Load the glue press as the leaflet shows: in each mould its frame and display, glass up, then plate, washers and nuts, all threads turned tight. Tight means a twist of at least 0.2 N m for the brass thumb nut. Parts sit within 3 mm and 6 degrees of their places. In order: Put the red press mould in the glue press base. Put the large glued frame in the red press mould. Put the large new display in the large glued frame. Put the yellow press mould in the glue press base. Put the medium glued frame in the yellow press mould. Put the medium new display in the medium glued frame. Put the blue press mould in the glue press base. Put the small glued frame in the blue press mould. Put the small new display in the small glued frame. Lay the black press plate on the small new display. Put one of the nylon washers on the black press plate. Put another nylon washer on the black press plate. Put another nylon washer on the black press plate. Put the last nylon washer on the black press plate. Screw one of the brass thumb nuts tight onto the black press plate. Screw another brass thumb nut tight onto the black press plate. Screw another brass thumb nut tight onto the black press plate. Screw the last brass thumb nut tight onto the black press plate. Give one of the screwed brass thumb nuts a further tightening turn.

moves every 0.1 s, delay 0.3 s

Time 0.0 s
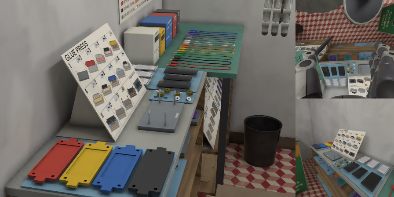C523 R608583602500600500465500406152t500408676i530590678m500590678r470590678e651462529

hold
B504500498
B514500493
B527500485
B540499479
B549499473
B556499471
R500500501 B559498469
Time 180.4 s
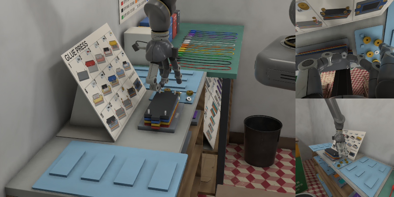C523 R508637591500600500547500588010t500481658i530600674m500514660r470600674e553484562

R500505500
R500505500
R500504500
hold
R500501501
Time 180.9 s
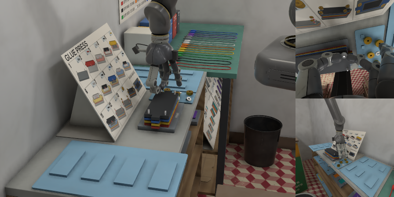C523 R508639591500600500547500588010t500481658i530600674m500514660r470600674e551485563

hold
hold
R500499500t500503498m500496498
Rt500501500m500499500
R500499500t500499500m500501500
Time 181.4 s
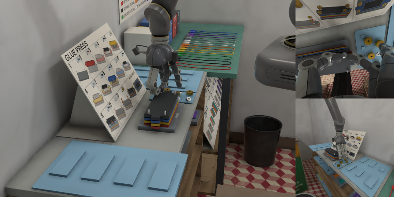C523 R508640591500600500547500588010t500481658i530600674m500514660r470600674e551486564

R500498500t500497500m500502500
R500494500t500496500m500504500
R500489500t500495500i500510494m500507500r500510494
R501485500t500497500i500516490r500516490
R501485500i500516489r500516489
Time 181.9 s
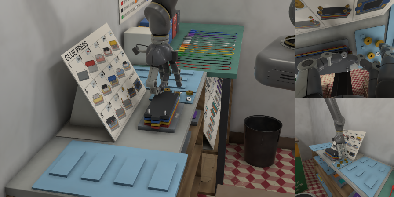C523 R508639591500600500547500588013t500479658i530600674m500515660r470600674e551486563

R500491500i500514490r500514490
Ri500510492r500510492
hold
Ri500503497r500502498
R501500501t500501500m500499500r500503497
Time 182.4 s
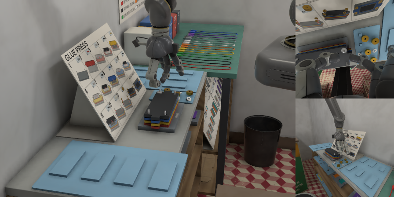C523 R508633592500600500547500588022t500476658i530620661m500522660r470621661e555482561

R505501507
R510503514500503500500
R511503515500512500500r500504496
R509503512500521500500
R509504511500532500500
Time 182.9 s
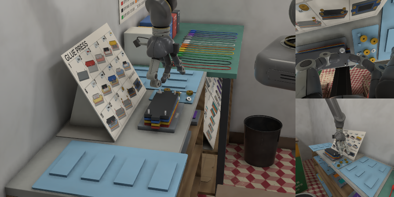C523 R510634594500600500547500588021t500476658i530624657m500521660r470622660e555482562

R510505513500540500500
R510505515500545500500e494505499
R510506515500547500500
R510506515501548500500
R509505514501548500500
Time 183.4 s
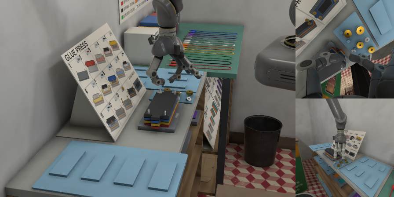C523 R515636601500600500588500548021t500476658i530624657m500521660r470622659e553484563

R510505514500548500500
R510506514500547500500
R510506514500544500500
R510506514501540500500
R509505512501531500500
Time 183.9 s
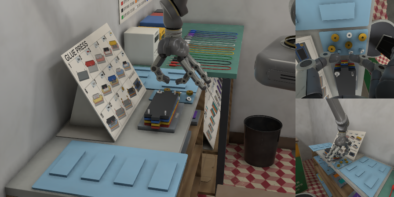C523 R521639609500600500590500456021t500476658i530624657m500521660r470622659e548488560

R507505510500522500500e495506504
R508509511500512500500
R508511511
R505507507
hold
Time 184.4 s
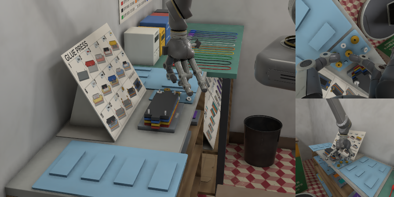C523 R526643616500600500548500412021t500476658i530624657m500521660r470622659e542493560

hold
hold
R500509498
R499517497
R499518498
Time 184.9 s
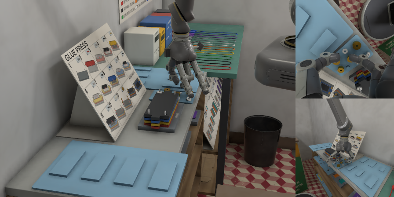C523 R528645619500600500548500412021t500476658i530624657m500521660r470622659e542495563

R500514500
R501507500
hold
hold
Rt500505500m500495500r500503497
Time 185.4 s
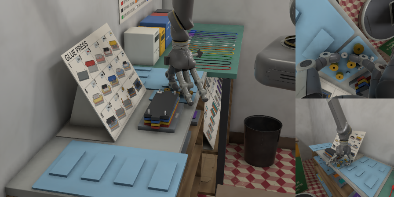C523 R527653618500600500548500412021t500476658i530624657m500521660r470622659e539499566

hold
Rm500495500
Rt500504500m500495500
Rm500496500
Rt500504500
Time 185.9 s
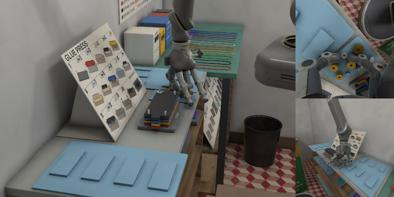C523 R528653618500600500548500412013t500480658i530624657m500517660r470621660e539500566

Rt500500498i500499501m500497498r500503497
Rt500502498i500494505m500495497r500499501
R500499500i500493506r500495504
R500495500t500504498i500492506m500494497r500494505
R500492500i500492506r500494505
R500490500i500492506r500495504
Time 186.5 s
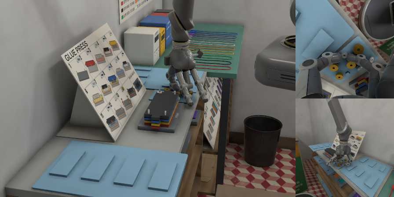C523 R528653618500600500548500412010t500481658i530623658m500515660r470620661e539499566

R500490500i500492505
R500491500i500492505
R500493500i500492505r500498501
R500496501i500493504
hold
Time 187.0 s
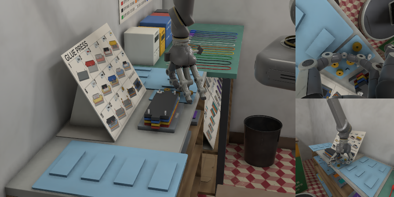C523 R528648618500600500548500412010t500481658i530610668m500514660r470613667e540497564

R500500500i500496502r500497502
Ri500498501r500495503
R499498496
R498493488
R496487477r500497501
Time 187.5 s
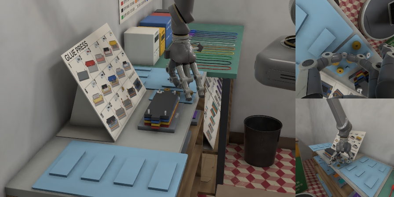C523 R527646618500600500548500412010t500481658i530601673m500514660r470609669e541496563

R493483463
R490481454r500497502
R490481452r500497502
R492486457
R494495469
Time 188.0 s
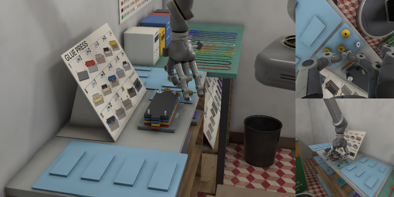C523 R525640605499600500548501412010t500481658i530600674m500514660r470603672e543490554

R496501483e497503483
R498503493
hold
hold
R501500501499500500500
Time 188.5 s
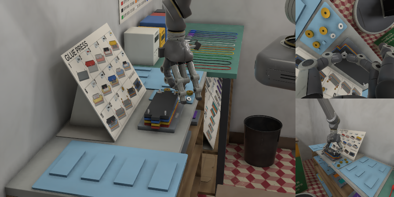C523 R521636588500600501548501412010t500481658i530600674m500514660r470601674e547485537

R500501500e497504497
R500502500e495506493
R500503500e495505495
R501503501
R500504501
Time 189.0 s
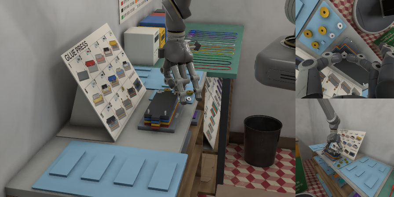C523 R521636588500600500548500412010t500481658i530600674m500514660r470601674e546486536

R500505500
R500505500
R500505500
R500504500
R500503500
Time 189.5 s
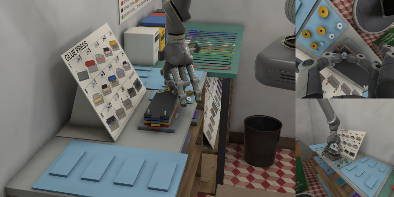C523 R521639588500600500548500412009t500482658i530600674m500514660r470601674e544488535

hold
hold
hold
R500499500t500502499m500497499
Rt500500499m500499500
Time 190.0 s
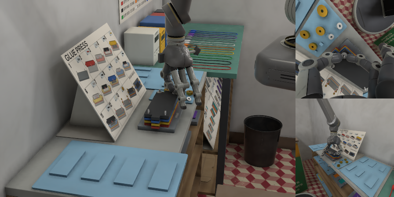C523 R521640588500600500548500412009t500482658i530600674m500514660r470601674e543490536

R500499500t500498500m500502500
R500498500t500497500m500503500
R500494500t500495500i500503498m500506500r500503498
R501489500i500513492m500506500r500513492
R501486500t500497500i500516490m500505500r500516490
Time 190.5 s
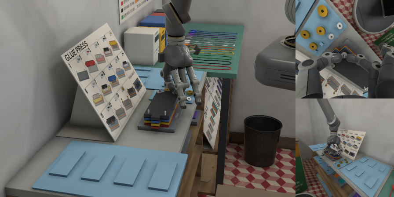C523 R521640588500600500548500412010t500481658i530600674m500515660r470601674e543489536

R500485500i500514491r500516489e507495489
R500491500i500511492r500512491
Ri500509493r500508493
hold
Ri500504497
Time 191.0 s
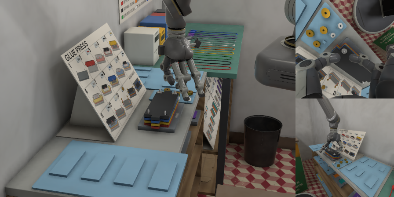C523 R521633588500600500548500412022t500476658i530616664m500521660r470618663e547486533

R500500501t500501500m500499500r500502498
R502500509501499500500
R504501517502498499500
R503503516504492497500
R502503512508484495500
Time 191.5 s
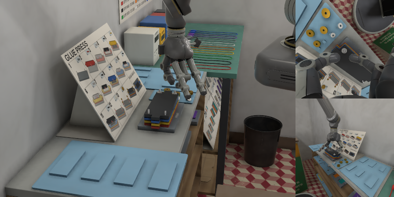C523 R521633588500600500548500412022t500476658i530625657m500521660r470624657e547486532

R501504511512475491500
R502506512514469487500
R502508512513468484500
R501510510512471483500
R501511508510477486500
